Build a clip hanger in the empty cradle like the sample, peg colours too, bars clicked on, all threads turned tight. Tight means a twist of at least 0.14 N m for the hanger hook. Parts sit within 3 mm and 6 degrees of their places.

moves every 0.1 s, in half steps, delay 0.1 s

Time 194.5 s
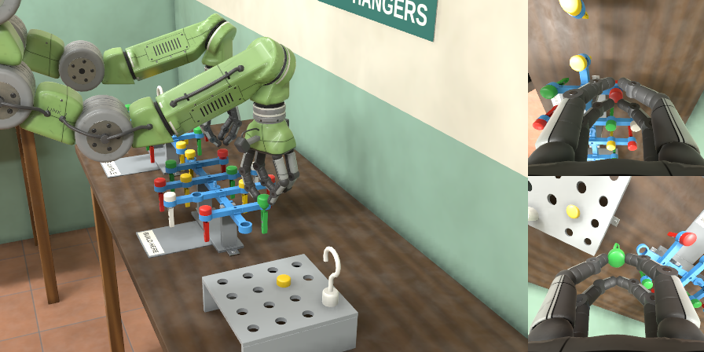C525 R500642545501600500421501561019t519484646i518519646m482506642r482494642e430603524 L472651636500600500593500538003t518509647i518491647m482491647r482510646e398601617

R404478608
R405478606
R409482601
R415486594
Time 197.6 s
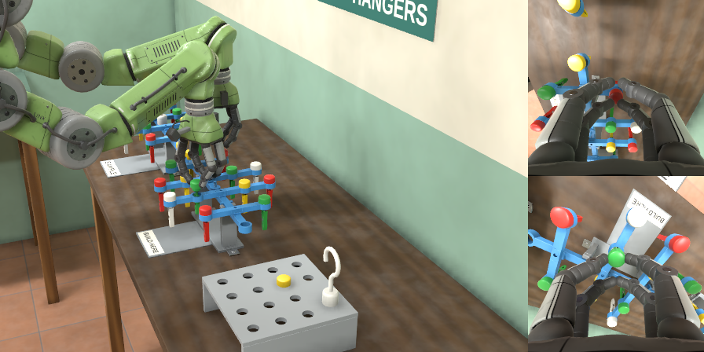C525 R466655584500600500421500561019t519484646i518519646m482506642r482494642e412611533 L473653635500600500593500538003t518509647i518491647m482491647r482510646e398601617

R499516498 L498512499
R499514498 L498514499
R499516498 L498516499m500500499
R498516499 L498516499
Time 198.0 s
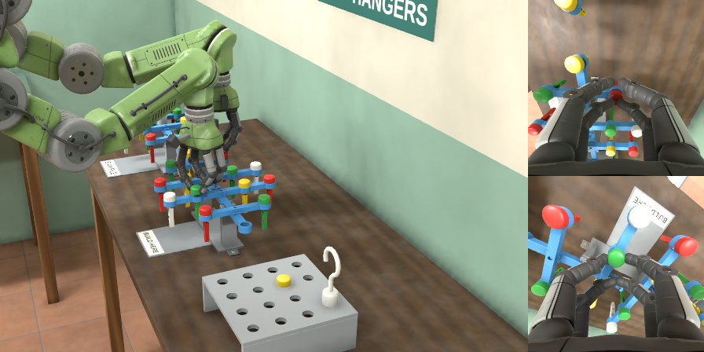C525 R466658584500600500421500561019t519484646i518519646m482506642r482494642e411612532 L473655635500600500593500538003t518509647i518491647m482490647r482510646e398602617

R498514499 L498514499
Lm500501500
Rt500511496i500484495m500494498r500506498 Lr500500501
R499504498t500504499i500495499m500498499r500502499 L498506499
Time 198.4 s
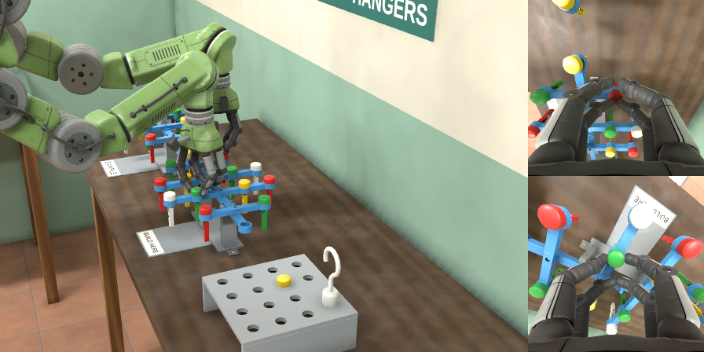C525 R466659584500600500421500561019t519484646i518518646m482506643r482494642e411612533 L473656636501600500593499538003t518509647i518491647m482489646r482510646e398603617

R499498498t500499500i500501500m500501500r500499500 L498500499
Rt500499500i500501500m500501500 L499492498m500502500
R498498499t500498500i500501500m500502500r500498500 L494484498
R496490499t500498500i500502500m500502500r500498500 L485482502m500502500
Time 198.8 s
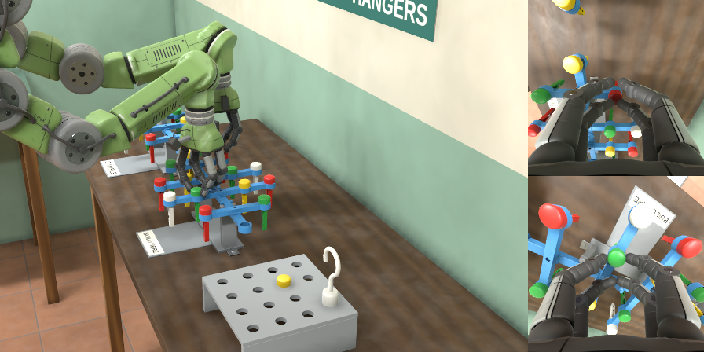C525 R466659584500600500421500561023t519482647i518521646m482508643r482493643e411612533 L473655636500600500593500538003t518509647i518491647m482490646r482510647e399602617

R497480497t500495500i500505500m500508501r500492501 L469484508
R500470494i500505500m500511502r500489502 L447492516m500499500
R506466487i500502500m500512503r500488503 L431496522m500499500
R524472459i500499500 L429502521
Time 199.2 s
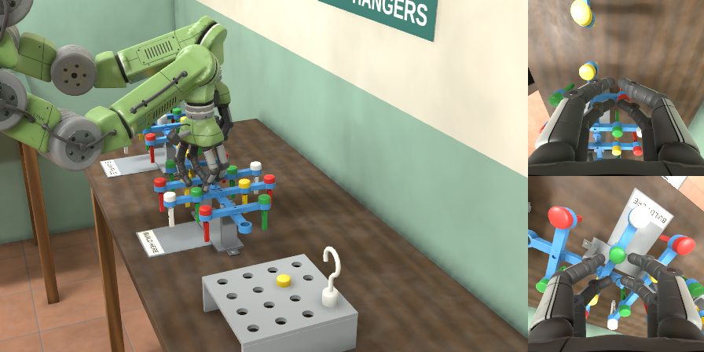C525 R467655584500600500421500561032t519477647i518525647m482516644r482484644e411611532 L466653638500600500593500538003t518509647i518491647m482491646r482510647e394603617

R544488427m500505502r500494502 L436504519
R563504397m500503501 L450506515
R576514382 L466506511
R580520373 L482504505
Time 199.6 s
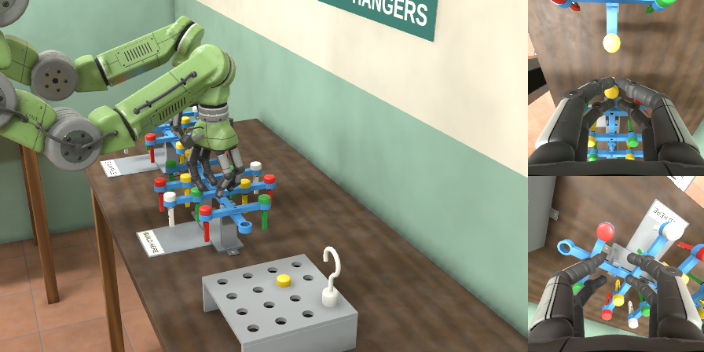C525 R476653568500600500421500561031t519477647i518524647m482522647r482477646e413610529 L454654642501600500593499538003t518509647i518491647m482491647r482510647e383606616

R580522373
R578522375 L496500499500500500500
R577520377
R577520378
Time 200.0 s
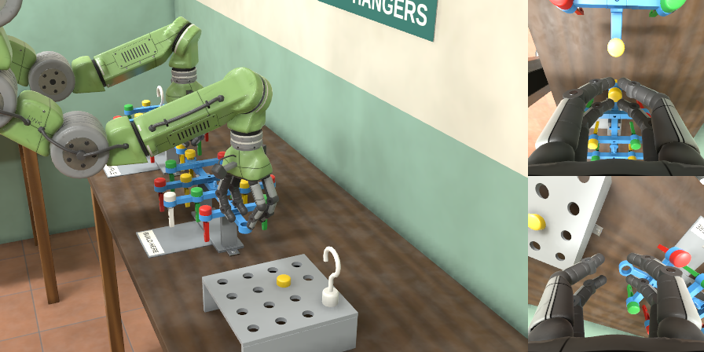C525 R493658543499600501421499561031t519477647i518524646m482523647r482477647e419610523 L452654642500600500593500538003t518509647i518491647m482491647r482510647e381606616

R574520382
R565520396
R553518415
R532518447
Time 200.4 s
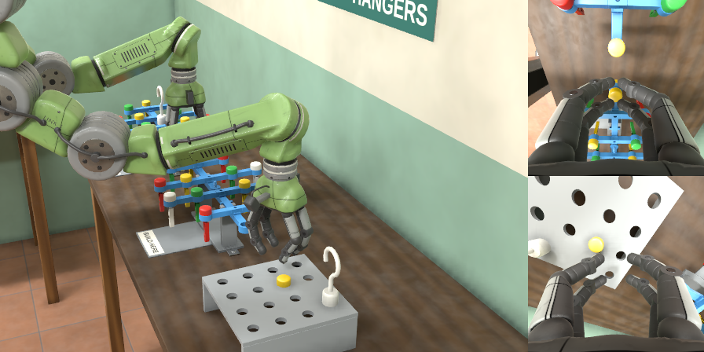C525 R507662520499600501421499561031t519477647i518524646m482523647r482477647e430608517 L452654642500600500593500538003t518509647i518491647m482491647r482510647e381606616

R515516475
R502510492
hold
hold
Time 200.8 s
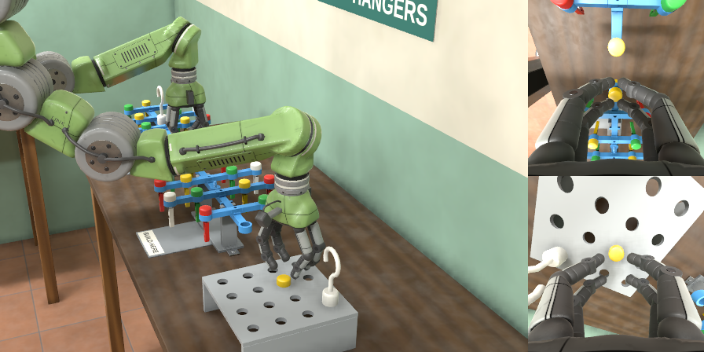C525 R511665515500600500421500561031t519477647i518524646m482523647r482477647e434608515 L452654642500600500593500538003t518509647i518491647m482491647r482510647e381606616

hold
hold
R499512502
R497526503t500503500i500497500m500497500r500503500
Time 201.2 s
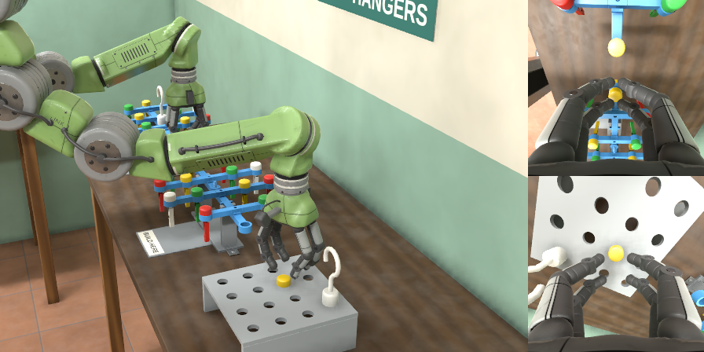C525 R511665515500600500421500561031t519477647i518524646m482523647r482477647e433608515 L452654642500600500593500538003t518509647i518491647m482491647r482510647e381606616

R497530503t500505500i500495500m500495500r500505500
R497524503t500505500m500495500r500505500
R498512501t500505500i500495500m500495500r500505500
Rt500501500i500499500m500495500r500505500
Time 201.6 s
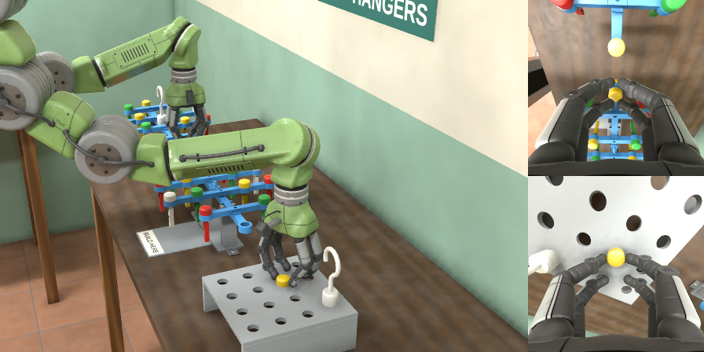C525 R511670515500600500421500561023t519481647i518520647m482519647r482481647e433609515 L452654642500600500593500538003t518509647i518491647m482491647r482510647e381606616

Rt500504499i500496499m500496499r500504499
Rt500509497i500488496m500490496r500510496 L500500500
Rt500514495i500481493m500484493r500516493
R496500499t500514494i500480492m500485493r500515493
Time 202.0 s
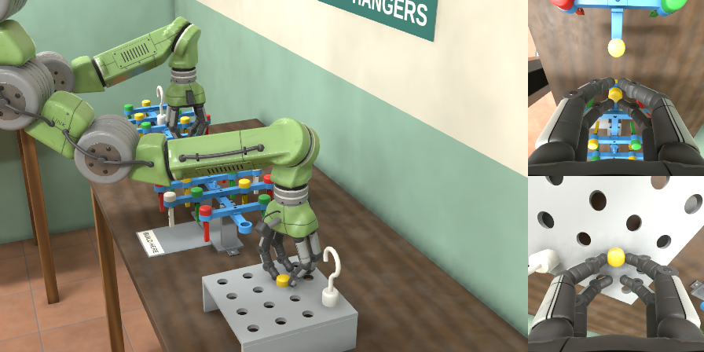C525 R511670515500600500421500561020t519482647i518519646m482511644r482489644e433609515 L452654642500600500593500538003t518509647i518491647m482491647r482510647e381606616

R496478499t500515494i500479492m500489495r500511495
R496450499
R498422501
R494412505
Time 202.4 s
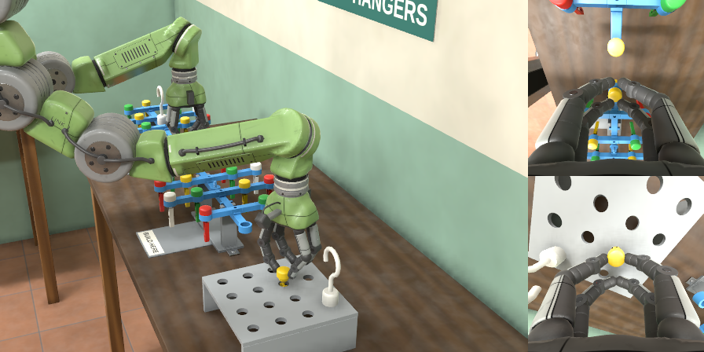C525 R511664515500600500421500561019t519483646i518518646m482506642r482494642e433608515 L453654642500600500593500538003t518509647i518491647m482491647r482510647e381606616

R491418518
R482434534
R473454559
R462466581
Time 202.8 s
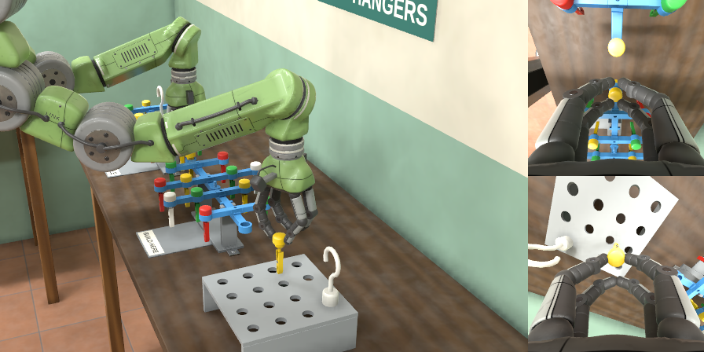C525 R508649520501600500421501561019t519483646i518518646m482506642r482494642e433604516 L452654642500600500593500538003t518509647i518491647m482491647r482510647e381606616

R453474599
R449478606
R452482601
R458486590
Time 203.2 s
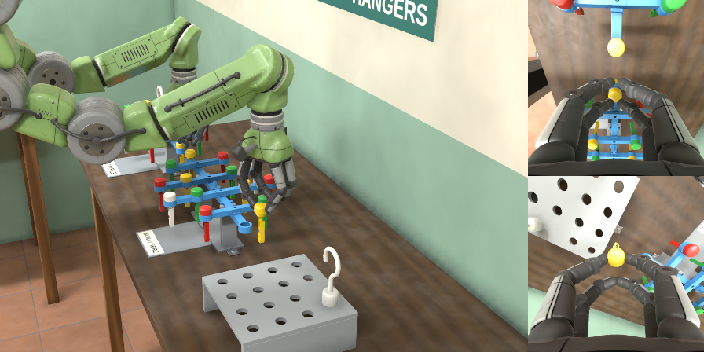C525 R499644540501600499421501561019t519483646i518518646m482506642r482494642e427603522 L452654642500600500593500538003t518509647i518491647m482491647r482510647e381606616

R466490574
R471496558
R481500538e495494511
R487506523
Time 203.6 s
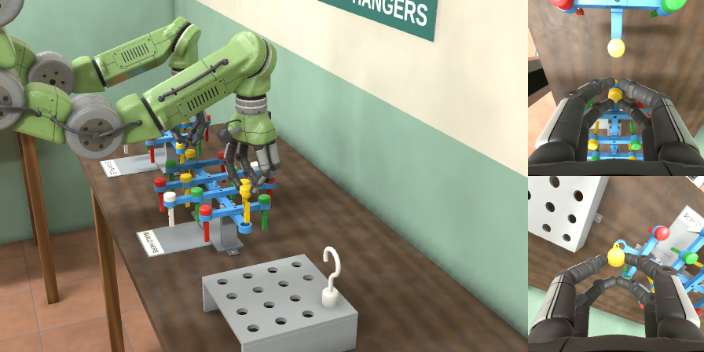C525 R493643554500600499421501561019t519483646i518518646m482506642r482494642e424603527 L452654642500600500593500538003t518509647i518491647m482491647r482510647e381606616

hold
hold
R498498499
hold
hold
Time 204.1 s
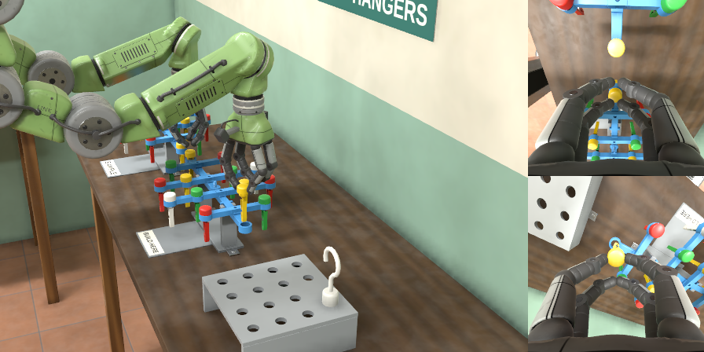C525 R492644556500600500421500561019t519483646i518518646m482506642r482494642e424603528 L452654642500600500593500538003t518509647i518491647m482491647r482510647e381606616

hold
R502508499 L499498498
R505522497
R502534499
R499542498
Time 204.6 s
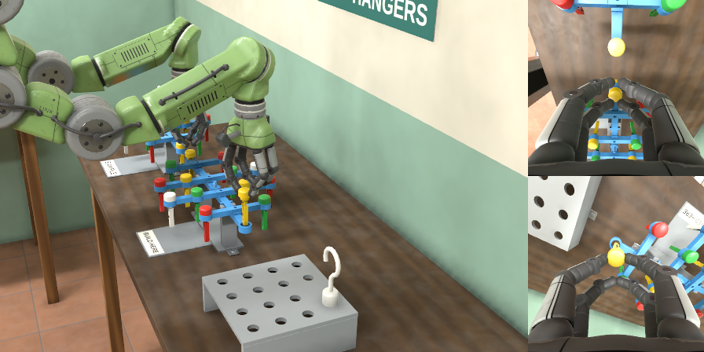C525 R493647556500600500421500561019t519483646i518518646m482506642r482494642e424604528 L452654642500600500593500538003t518509647i518491647m482491647r482510647e381606616

R498546499 L498502499
R498544499 L498506499
R496538499 L498508499
R496530499 L498508499
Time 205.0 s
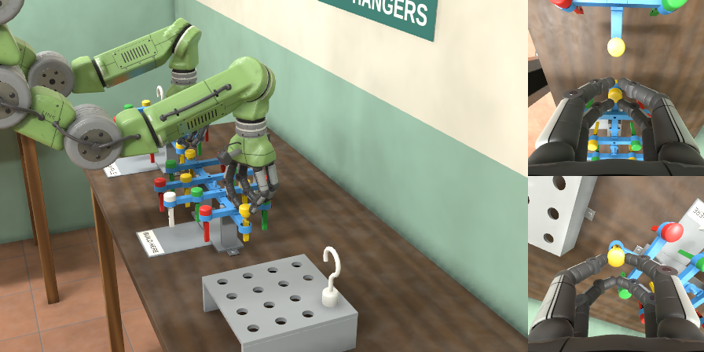C525 R493656556500600500421500561019t519483646i518518646m482506642r482494642e423608527 L453655642500600500593500538003t518509647i518491647m482491647r482510647e381606616

R498520499 L498510499
R498514499 L498512499
R498514499 L498514499
R498516499 L497516497
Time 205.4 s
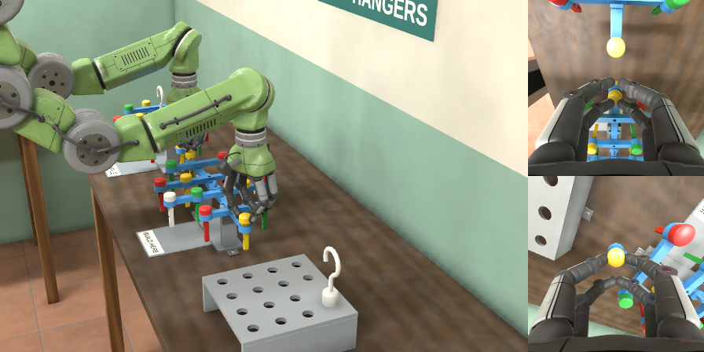C525 R493660556500600500421500561019t519483646i518518646m482506642r482494642e422610527 L453657642500600500593500538003t518509647i518491647m482491646r482510647e381607616

R498514499 L496516499
R498512499 L498514499
Lm500499501
Rt500511496i500484495m500494498r500506498 Lr500499500
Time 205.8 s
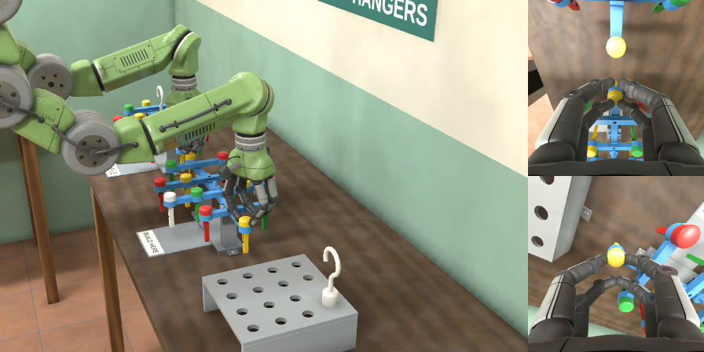C525 R493662556500600500421500561019t519483646i518518646m482506642r482494642e422611527 L453659642501600500593499538003t518509647i518491647m482491646r482510647e381608616

R500502500t500504499i500495499m500498499r500502499 L498506499
R498498499t500499500i500501500m500501500r500499500 L498500499m500499502
R498498499t500499500i500501500 L496492499
R498496499t500498500i500502500m500502500r500498500 L496484501t500503500i500497500m500496502r500502500
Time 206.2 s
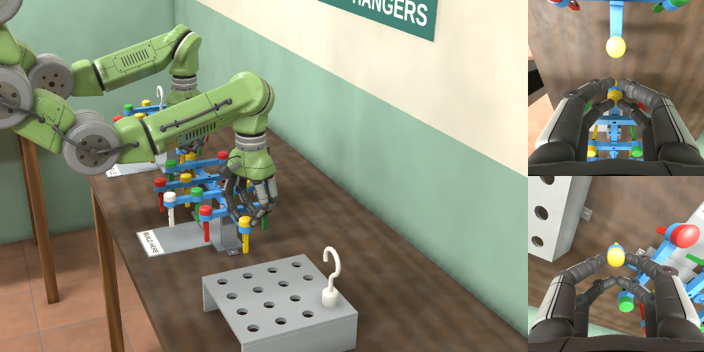C525 R493662556500600500421500561022t519481647i518519646m482507643r482493643e422611527 L453659642500600500593500538003t518509647i518491647m482491647r482509647e381608616

R498490499t500498500i500502500m500502500r500498500 L489476509t500508500i500491500m500490500r500509500
R499482498i500502500 L481470522t500513500i500486500m500487499r500514500
R499472496t500495500i500506500m500511502r500489502 L468466539t500515500i500484500m500485499r500516500
R503468488500498500500m500513503r500487503 L458462552t500511500r500512500
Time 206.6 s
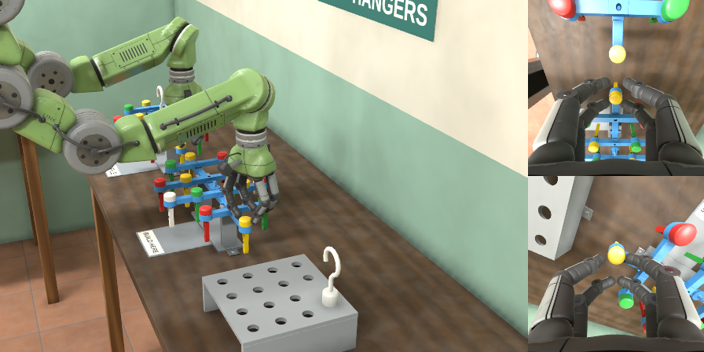C525 R493660556500600500421500561026t519479647i518521646m482509643r482491643e422610527 L450654645500600500593500538022t518519647i518481647m482481647r482519647e380606616

R518468468500486500500i500503500m500513503r500487503 L450456567
R534472441500472500500m500508502r500492502 L445454574
R551470411500452500500m500505501r500495501 L445454574
R563468389500438500500 L450458567
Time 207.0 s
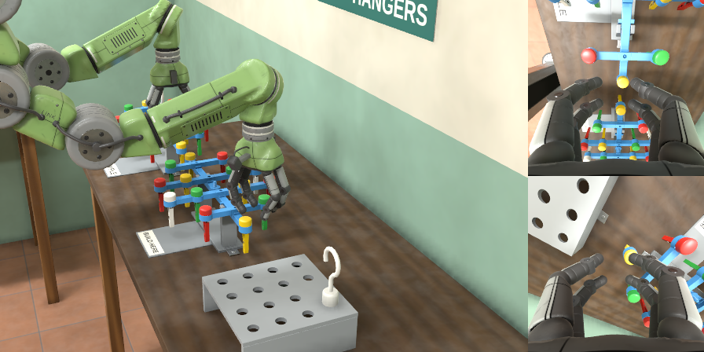C525 R498654548500600500413500550035t519475647i518526646m482523646r482477646e425607526 L440645659501600500593499538039t518528647i518472647m482472647r482528647e377602619

R568468378500432500500 L462468552
R570468379498432499500 L474480534
R567468382498426499500 L485488516
R566468388501422498500
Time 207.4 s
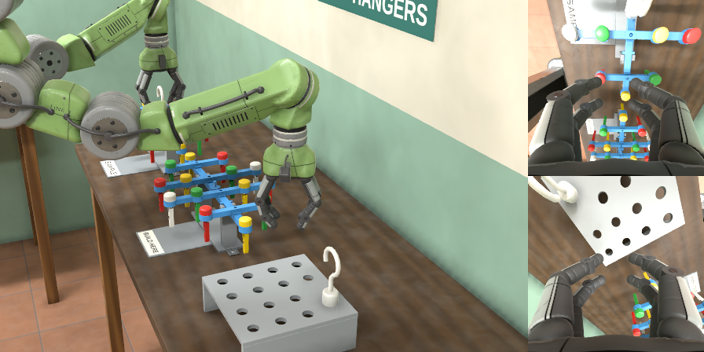C525 R512647524499600500400499505035t519475647i518526646m482524646r482476646e435600519 L434639669501600500593499538040t518528647i518472647m482472647r482528647e375598622

R556474400501434498500
R547480416499452498500
R534486439499474498500
R522490459
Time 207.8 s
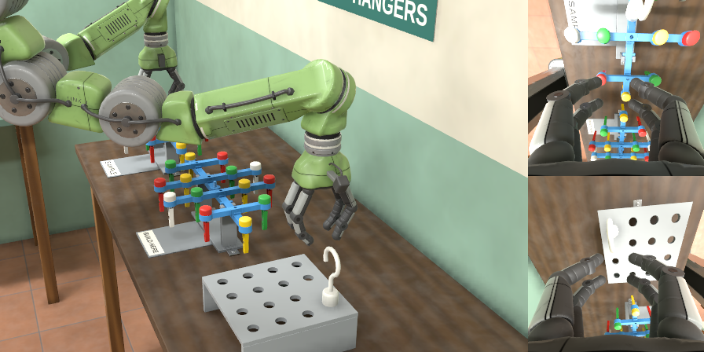C525 R523643505499600501407500464035t519475647i518526646m482524646r482476646e446591511 L433639669500600500593500538040t518528647i518472647m482472647r482528647e375598622

R510496478
R502498494498500499500
hold
hold
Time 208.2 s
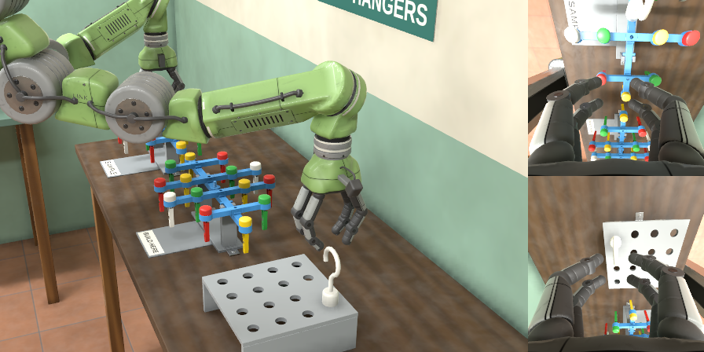C525 R526642501500600500407500463035t519475647i518526646m482524646r482476646e450588509 L433639669500600500593500538040t518528647i518472647m482472647r482528647e375598622

hold
hold
R498522501
R497550503
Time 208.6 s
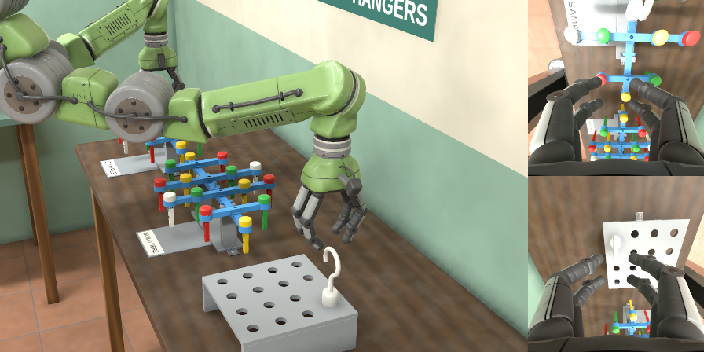C525 R526642501500600500407500463035t519475647i518526646m482524646r482476646e449588509 L433639669500600500593500538040t518528647i518472647m482472647r482528647e375598622

R495582503500498500500
R498594501
R496588501
R498566501t500503499i500498500m500498500r500502500
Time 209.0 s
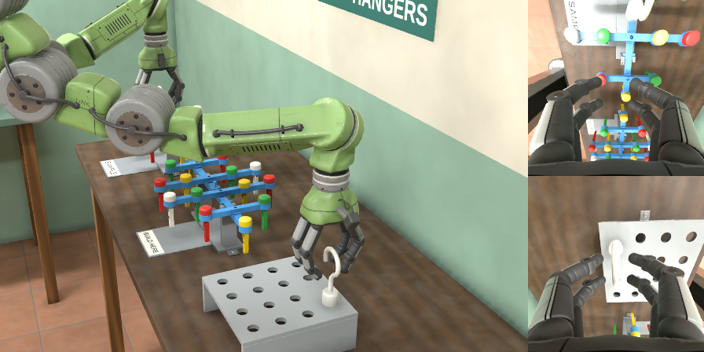C525 R526659501499600500408499462035t519475647i518526646m482524646r482475646e449594509 L433639669500600500593500538040t518528647i518472647m482472647r482528647e375598622

R496548501t500509499i500492500m500492500r500508500
R496536499t500508500i500492500
R498518499t500504499i500494498m500494498r500506498
Rt500508496i500487495m500488495r500512495
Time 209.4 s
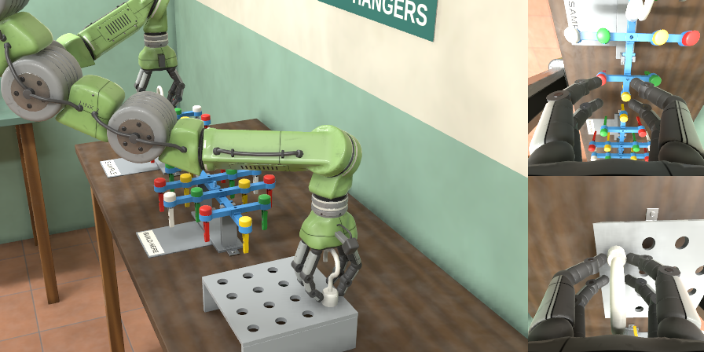C525 R526669501500600500408499462025t519481647i518521647m482518646r482482646e449597509 L433639669500600500593500538040t518528647i518472647m482472647r482528647e375598622

Rt500514494i500479491m500482492r500518492
Rt500515494i500479492m500484493r500516493
Rt500516495i500478492m500489496r500511496
Rt500516494
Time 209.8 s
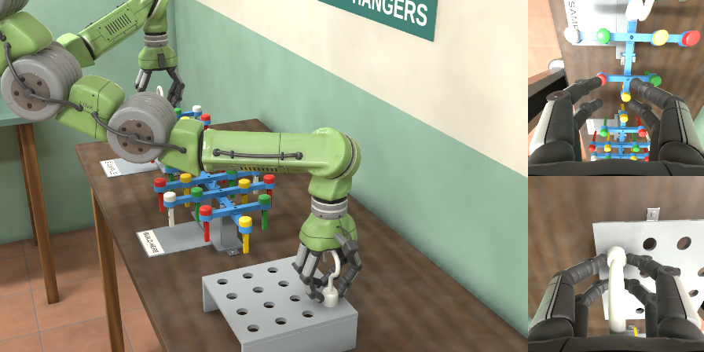C525 R526669501500600500408500462022t519482646i518520646m482506641r482494641e449597509 L433639669500600500593500538040t518528647i518472647m482472647r482528647e375598622

hold
R496496499i500477492
R496474501
R494448507
R480434532
R461440564
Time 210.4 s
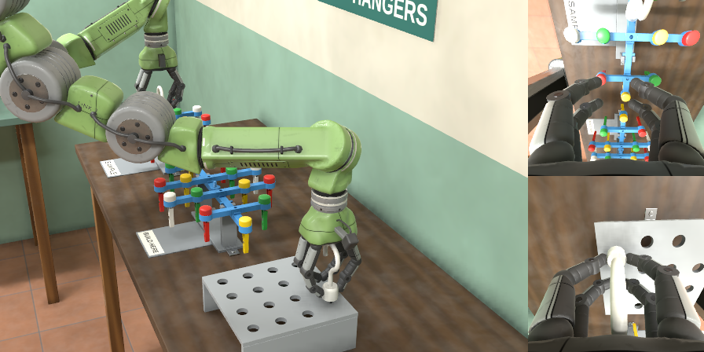C525 R526665502500600500408500462022t519482646i518520646m482506642r482494642e448597509 L434639669500600500593500538040t518528647i518472647m482472647r482528647e375598622

R443456598
R430472619 L498500501
R426488628
R426494628
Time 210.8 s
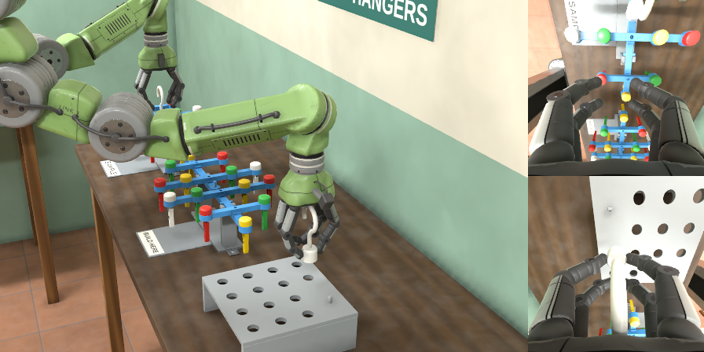C525 R516655519501600500408500462022t519482646i518520646m482506642r482494642e438600516 L433639669500600500593500538040t518528647i518472647m482472647r482528647e375598622

R426498628
R426498628
R426498628
R426496628
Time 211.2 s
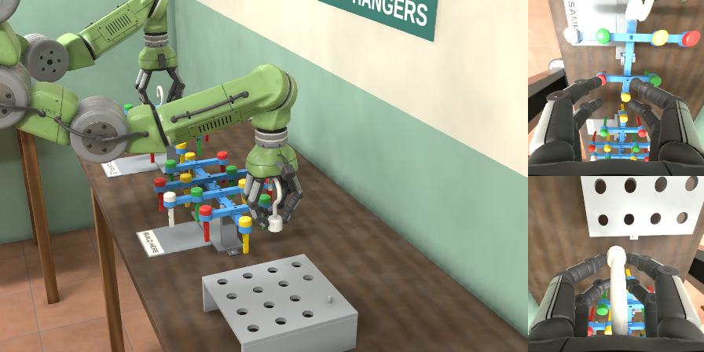C525 R501654545500600499408500462022t519482646i518520646m482506642r482494642e427604524 L433639669500600500593500538040t518528647i518472647m482472647r482528647e375598622

R424498628
R426498628
R426498628
R429496625
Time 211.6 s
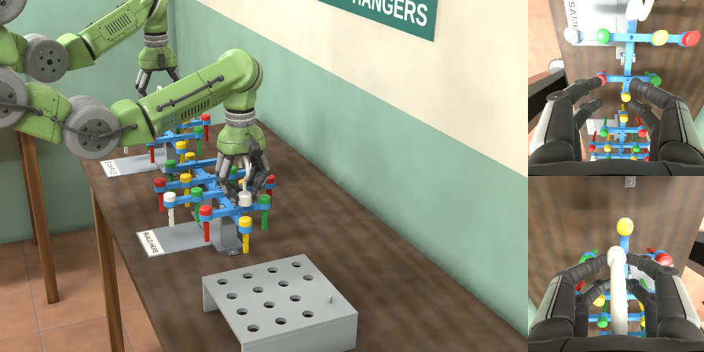C525 R486654571500600499408500462022t519482646i518520646m482506642r482494642e421605532 L433639669500600500593500538040t518528647i518472647m482472647r482528647e375598622

R432498612
R443500596
R460504567
R476506541
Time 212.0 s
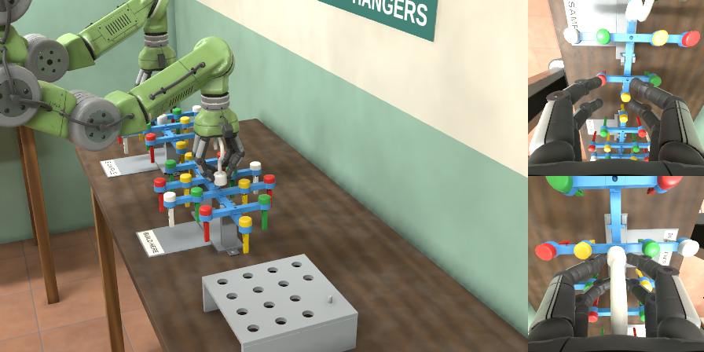C525 R473654594500600499408500462022t519482646i518520646m482506642r482494642e419605541 L433639669500600500593500538040t518528647i518472647m482472647r482528647e375598622

R487504517
hold
hold
hold
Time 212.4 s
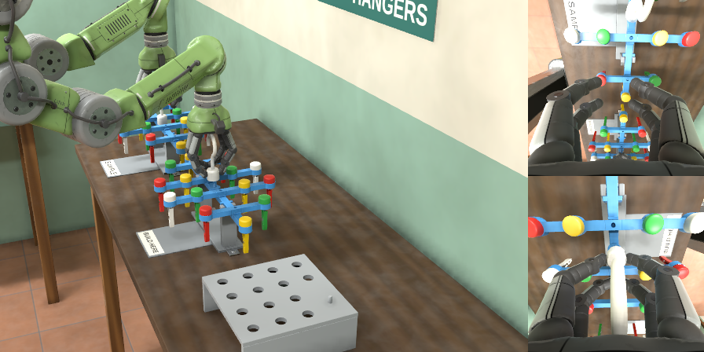C525 R469655600500600499408500462022t519482646i518520646m482506642r482494642e418605543 L433639669500600500593500538040t518528647i518472647m482472647r482528647e375598622

hold
hold
R502500499
R505502497
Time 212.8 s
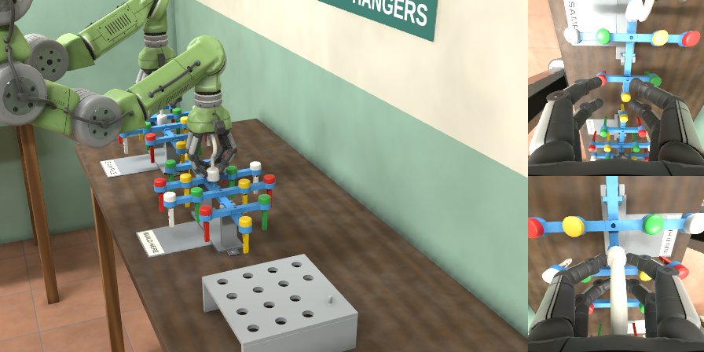C525 R469655600500600500408500462022t519482646i518520646m482506642r482494642e418605543 L433639669500600500593500538040t518528647i518472647m482472647r482528647e375598622

R505502497
R501502496
R499504498
R499508498
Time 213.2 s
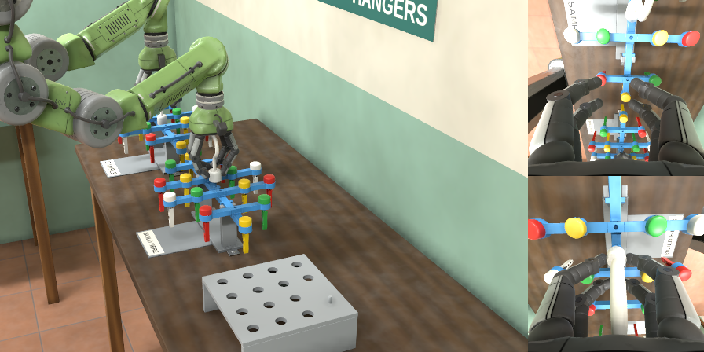C525 R470656600500600500408500462022t519482646i518520646m482506642r482494642e419605544 L433639669500600500593500538040t518528647i518472647m482472647r482528647e375598622

R498508499
R499508498
R499506498
R499504498
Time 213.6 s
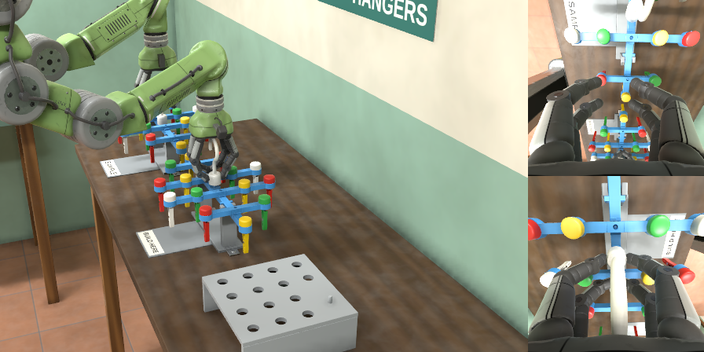C525 R470658600500600500408500462022t519482646i518520646m482506642r482494642e419606543 L433639669500600500593500538040t518528647i518472647m482472647r482528647e375598622

hold
hold
R507500498500544500500
R513502498500588500500e510500507
R518502497501610498500e511500505
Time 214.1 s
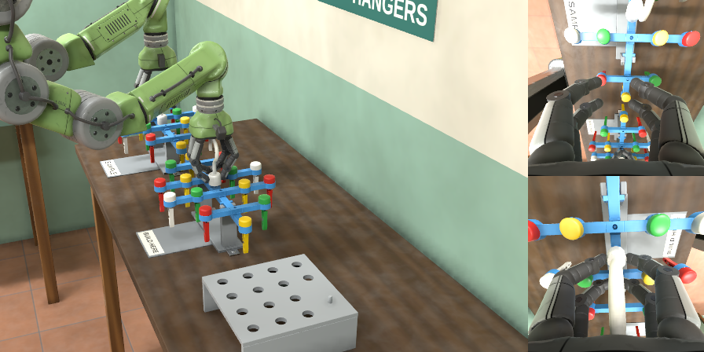C525 R471658600500600500404500471022t519482646i518520646m482506642r482494642e419606544 L433639669500600500593500538040t518528647i518472647m482472647r482528647e375598622

R516500494501610498500
R515500490500612500500
R514500487502612501500
R513500485500612500500
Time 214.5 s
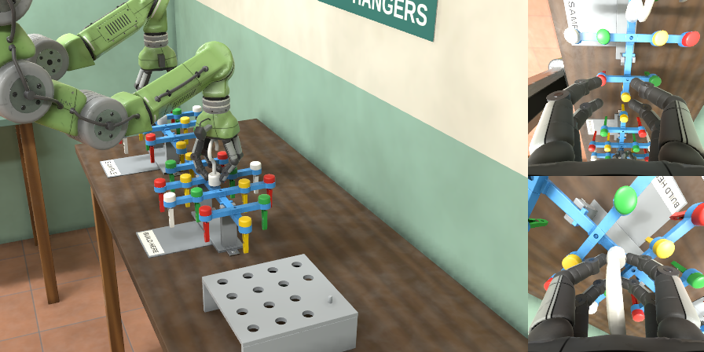C525 R474658599500600500411500546022t518482646i518520646m482506642r482494642e421607544 L433639669500600500593500538040t518528647i518472647m482472647r482528647e375598622

R509500482500612500500
R506500481500612500500
R502500480501612498500
R498500479501612498500
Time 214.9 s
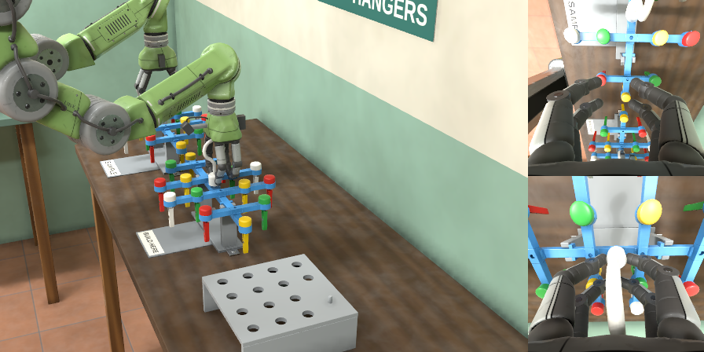C525 R477658596499600500470500596022t518482646i518520646m482506642r482494642e422609543 L433639669500600500593500538040t518528647i518472647m482472647r482528647e375598622

R495500480500612500500
R491500481500610500500
R488500482500610500500
R485500485500612500500
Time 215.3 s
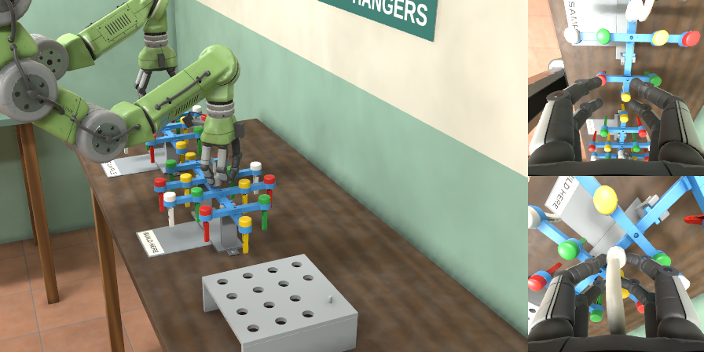C525 R476658593500600500546500589022t518482646i518520646m482506642r482494642e421612541 L433639669500600500593500538040t518528647i518472647m482472647r482528647e375598622

R485500487499604502500t500512495i500483493m500494497r500506497
R490500493499568502500t500504498i500494498m500498499r500502499
R495500496500528500500t500499500i500501500m500501500r500499500
Rt500499500i500501500m500501500r500499500
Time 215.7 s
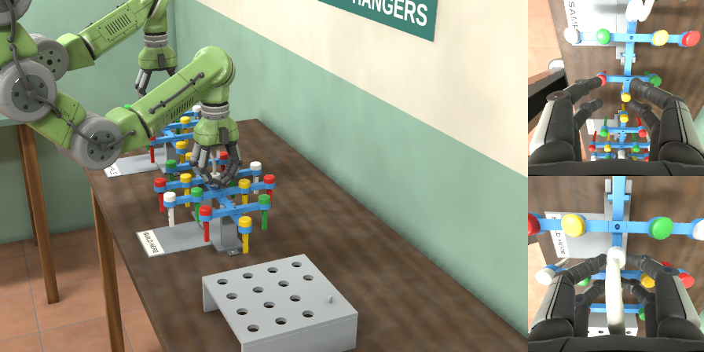C525 R474658591500600500591500540023t518482646i518520646m482506642r482494642e419614539 L433639669500600500593500538040t518528647i518472647m482472647r482528647e375598622

R499500498t500499500i500502500m500502500r500498500
Rt500498500i500502500m500502500r500498500
Rt500497500i500503500m500503500r500497500
Ri500502500m500502500r500498500
Rt500499500i500499500m500508502r500492502
